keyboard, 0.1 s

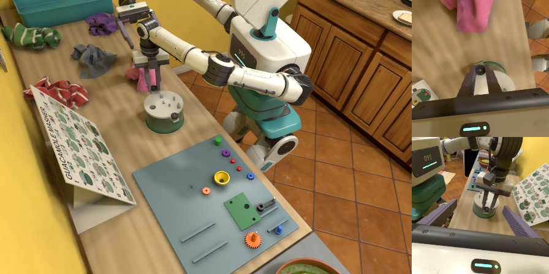R -199 651 1073, 49 43 -76, -84 0 -54, 128. L -170 786 946, 0 100 0, 95 0 31, 25. Base. Camera 893, 4 75 66, 100 -6 0

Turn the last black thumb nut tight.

L> e1 x25
